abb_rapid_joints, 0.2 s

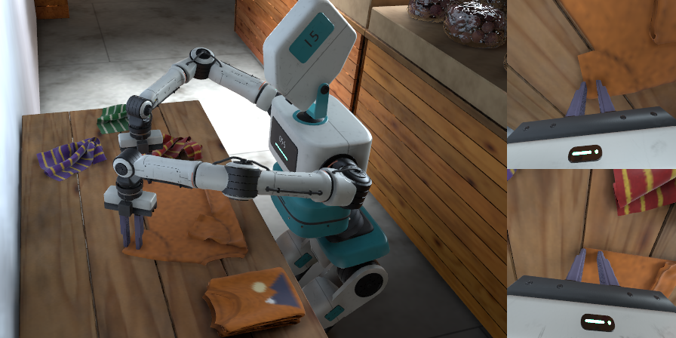R joints 114 39 -118 87 -70 80 -48, 517 -239 814, 0 0 -100, -100 0 0, 28. L joints 105 4 -114 49 -64 83 -80, 594 66 815, 1 0 -100, -86 50 -1, 24. Torso joints 202. Base. Camera 729 1347 1864, -29 -79 -53, -95 31 6
T_ROB_R: MoveAbsJ [113.9,39.0,-117.7,86.9,-70.4,79.6,-48.3], vmax, fine, tool0;
T_ROB_R: g_MoveTo 28.2;
T_ROB_L: MoveAbsJ [104.8,4.2,-113.7,48.9,-64.1,83.0,-80.1], vmax, fine, tool0;
T_ROB_L: g_MoveTo 23.8;
Set_torso [201.8];
Set_base [0.0,0.0,0.0];

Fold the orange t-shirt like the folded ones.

T_ROB_R: MoveAbsJ [113.7,39.1,-117.8,87.2,-70.7,79.1,-48.1], vmax, fine, tool0;
T_ROB_R: g_MoveTo 23.3;
T_ROB_L: MoveAbsJ [104.2,3.7,-113.8,47.8,-64.0,83.4,-80.6], vmax, fine, tool0;
T_ROB_L: g_MoveTo 22.2;
